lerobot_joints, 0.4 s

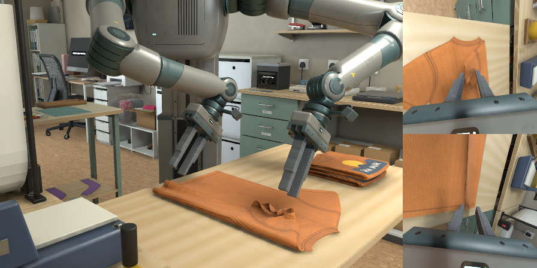R joints 68 -17 -122 105 -128 114 -103, 383 70 62, 55 -38 -74, 61 -42 67, 35. L joints 45 75 -82 120 44 -35 118, 506 355 66, 46 -31 -84, 69 -47 55, 36. Torso joints 842. Base. Camera 1364 300 388, -96 -16 -23, -17 99 0
{"right_j1.pos": 67.5, "right_j2.pos": -17.2, "right_j3.pos": -122.5, "right_j4.pos": 105.5, "right_j5.pos": -127.8, "right_j6.pos": 114.3, "right_j7.pos": -102.9, "right_grip.pos": 27, "left_j1.pos": 44.6, "left_j2.pos": 74.9, "left_j3.pos": -82.0, "left_j4.pos": 119.8, "left_j5.pos": 43.8, "left_j6.pos": -34.6, "left_j7.pos": 117.6, "left_grip.pos": 28, "t1.pos": 842.2, "forward.pos": 0.0, "left.pos": 0.0, "turn_left.pos": 0.0}

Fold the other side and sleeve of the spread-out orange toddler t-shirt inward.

{"right_j1.pos": 67.5, "right_j2.pos": -16.9, "right_j3.pos": -120.2, "right_j4.pos": 107.3, "right_j5.pos": -126.9, "right_j6.pos": 113.0, "right_j7.pos": -103.0, "right_grip.pos": 27, "left_j1.pos": 46.2, "left_j2.pos": 76.8, "left_j3.pos": -82.8, "left_j4.pos": 121.4, "left_j5.pos": 48.0, "left_j6.pos": -37.4, "left_j7.pos": 114.3, "left_grip.pos": 28, "t1.pos": 842.3, "forward.pos": 0.0, "left.pos": 0.0, "turn_left.pos": 0.0}
